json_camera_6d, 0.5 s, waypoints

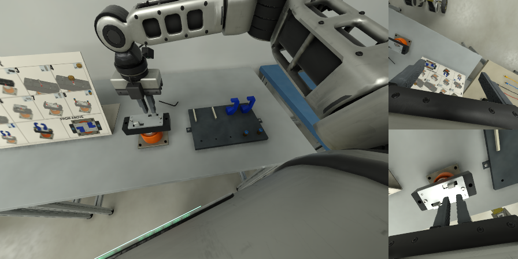R -143 -66 413, 0 58 81, 100 -2 1, 14. L -472 -51 -9, 0 58 81, -92 32 -23, 110. Base. Head -23 54. Camera 458, 0 -58 -81
{"right": {"position": [-0.143, -0.066, 0.413], "rotation": [-0.025, -0.812, 0.583, 1.000, -0.020, 0.014], "gripper": 0.014}, "left": {"position": [-0.472, -0.051, -0.009], "rotation": [0.389, 0.750, -0.536, -0.921, 0.317, -0.226], "gripper": 0.110}, "base": [0.000, 0.000, 0.000], "head": [-0.401, 0.950]}

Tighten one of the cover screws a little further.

{"right": {"position": [-0.124, -0.063, 0.421], "rotation": [-0.897, -0.358, 0.257, 0.441, -0.730, 0.521], "gripper": 0.014}, "left": {"position": [-0.473, -0.051, -0.009], "rotation": [0.389, 0.750, -0.535, -0.921, 0.317, -0.226], "gripper": 0.110}, "base": [0.000, 0.000, 0.000], "head": [-0.398, 0.948]}
